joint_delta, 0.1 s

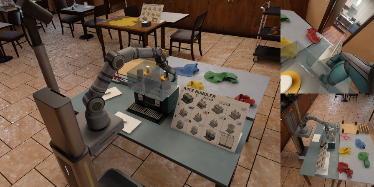R joints 23 32 10 75 -35 61 90, 564 -202 290, 16 16 -97, 6 -99 -15, 19, tips 13 23 104, 17 55 105, 4 55 105. Torso joints 574. Base. Camera -507 -818 1005, 64 53 -55, 60 -80 -7

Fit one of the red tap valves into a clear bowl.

R494484509429517576447507t500496500i500503500m500504500 B500500500
